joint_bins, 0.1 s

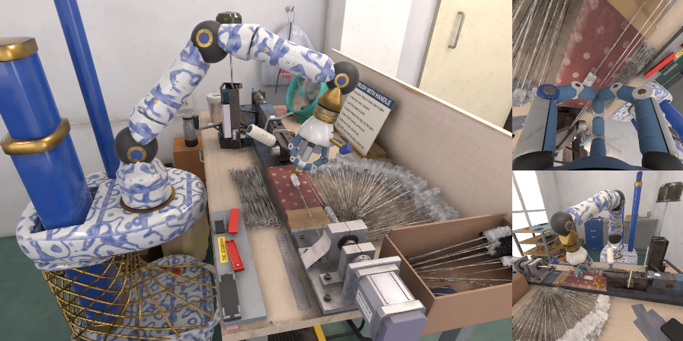R joints -7 36 -36 78 14 90 151, 484 -130 858, -33 4 -94, -94 -1 33, 2, tips 0 -11 131, 7 5 132, -6 5 133. Torso joints 347. Camera 239 -818 1294, 15 84 -52, 98 -19 -1

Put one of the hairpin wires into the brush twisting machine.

127 127 128 129 128 128 128 0 128 128 128 128 128 128 128 128 128 128
